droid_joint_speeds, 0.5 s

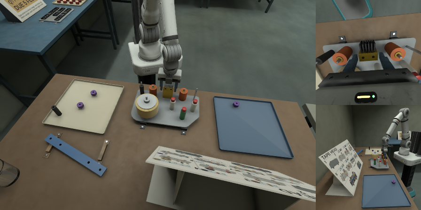R joints -3 13 133 0 34 -154, 427 22 101, 0 0 -100, 38 92 0, 64. Torso joints 585. Base. Camera 980 -186 721, -59 16 -79, 24 97 2

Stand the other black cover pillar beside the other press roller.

[0.36, -0.23, -0.11, 0.02, 0.35, 0.02, 0.64, 0.000, 0.000, 0.000, 0.000]
